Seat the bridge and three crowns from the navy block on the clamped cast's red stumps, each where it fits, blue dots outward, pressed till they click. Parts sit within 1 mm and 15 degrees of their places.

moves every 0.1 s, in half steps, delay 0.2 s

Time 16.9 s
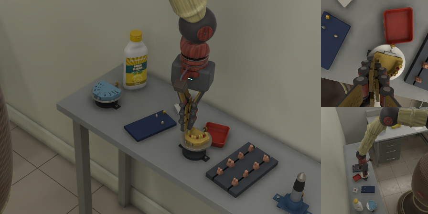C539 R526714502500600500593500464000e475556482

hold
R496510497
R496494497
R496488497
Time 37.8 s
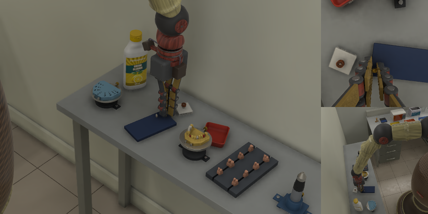C539 R513729532500600499430499428008e469569504

R494490497
hold
hold
hold
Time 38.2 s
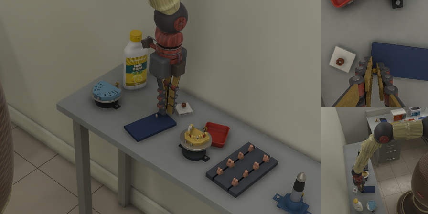C539 R512727532500600499430499428008e468567503

R498492498
R498484498500498500500
R501468492500494500500
R508454485500486500500
R521444471500470498500
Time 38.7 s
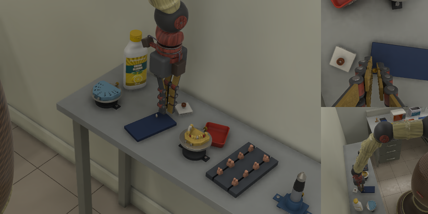C539 R512726532500600499431499427007e468566503

R527444456500454500500
R537450443500442500500
R542456438500436500500
R545466432498434500500
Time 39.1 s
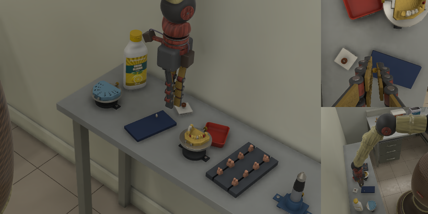C539 R517715525500600500451500413007e468558498

R545468432498432500500
R543476430498432500500
R545480432498432500500
R542488438498432500500
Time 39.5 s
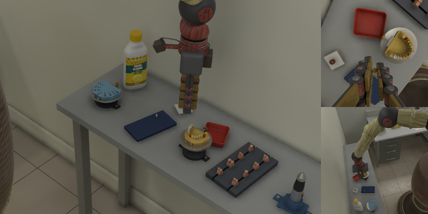C539 R527709511500600500497500400007e472553488

R537496445500436500500
R525508459500444498500
R514516474498454498500
R504514488498468498500
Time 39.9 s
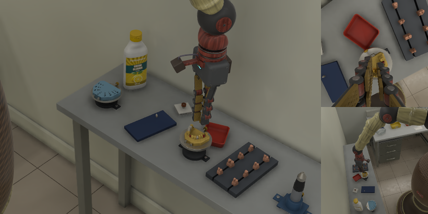C539 R535708499499600501542501409007e476553480

R499508496498482500500
hold
hold
hold
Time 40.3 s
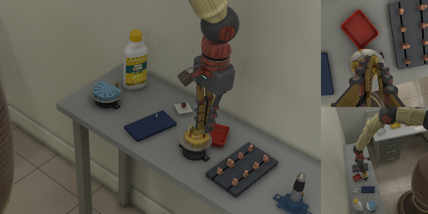C539 R537711497500600500559500419007e478556478

R498500498
R498504498
R498508498
R498506498
R498504498
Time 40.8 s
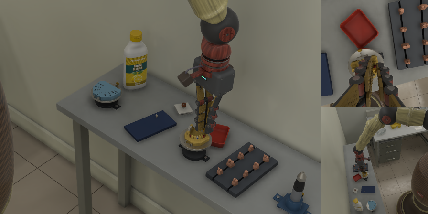C539 R537712497500600499559500419007e478557478

R498504500
R498504500
R498504500
R498502500
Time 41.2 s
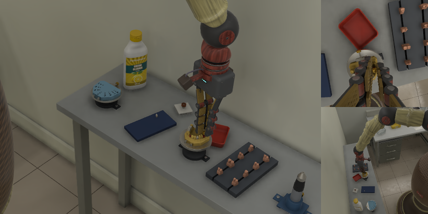C539 R537714497500600500559500419007e478559478

R496502499
hold
R498500498
hold
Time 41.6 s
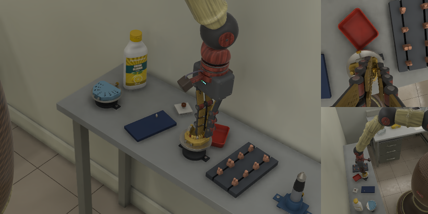C539 R537715497500600499559500419007e479559479

hold
R498498498
R498496500500498498505
hold
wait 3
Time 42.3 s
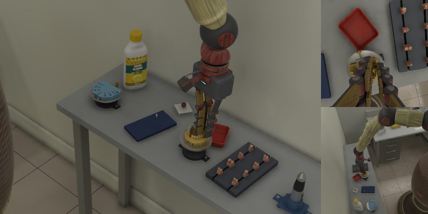C539 R537715497500600500560500420008e479559479

R496492497
R496486497
R498484498
R496486499
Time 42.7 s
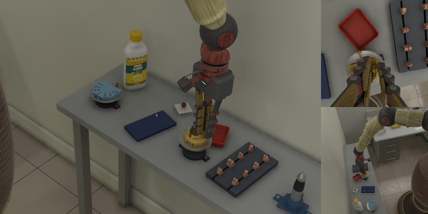C539 R537715497500600500560500420013e479559479

R492490501
R486494502
R488496502
hold
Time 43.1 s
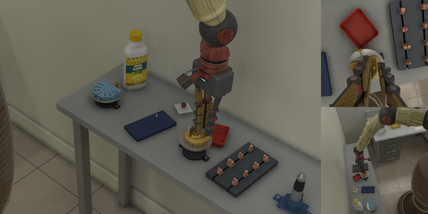C539 R536713497500600500560500420013e478557478

hold
R498496498502500500487
hold
R496496497500502500500
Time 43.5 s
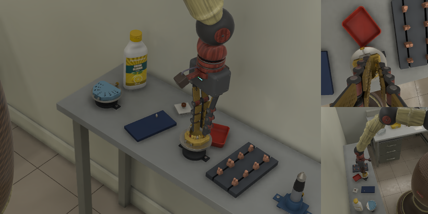C539 R535713497500600500560499420013e477557479

hold
hold
hold
hold
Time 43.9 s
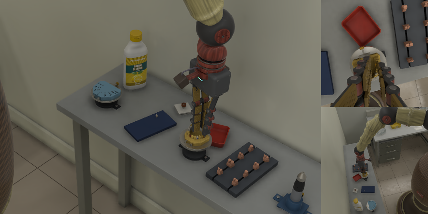C539 R535713497500600500559500419009e477557479

hold
hold
R498500500
R498506500
